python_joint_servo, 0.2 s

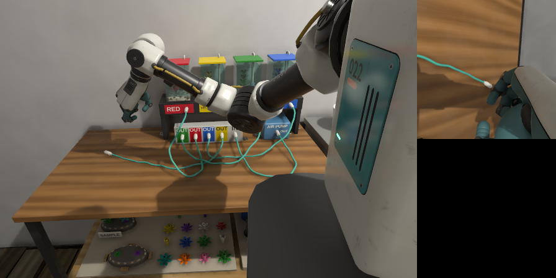R joints 31 41 94 38 -94 -61, 515 -503 153, 11 -57 -82, 61 69 -39, 14, tips 17 27 106, 18 67 108, 7 44 75, -10 41 66, -22 39 59. Torso joints 337. Base. Camera 172 208 466, 15 -87 -48, -99 -15 -4
arm.servo_j([0.538, 0.713, 1.634, 0.670, -1.638, -1.060])
arm.gripper.move(0.014)
arm.move_thumb(0.017, 0.027, 0.106)
arm.move_index(0.018, 0.067, 0.108)
arm.move_middle(0.007, 0.044, 0.075)
arm.move_ring(-0.010, 0.041, 0.066)
arm.move_little(-0.022, 0.039, 0.059)
torso.move(0.337)
base.move(0.000, 0.000, 0.000)

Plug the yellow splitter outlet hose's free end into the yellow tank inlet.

arm.servo_j([0.542, 0.719, 1.641, 0.677, -1.639, -1.054])
arm.move_thumb(0.017, 0.026, 0.106)
arm.move_little(-0.021, 0.040, 0.059)
torso.move(0.319)
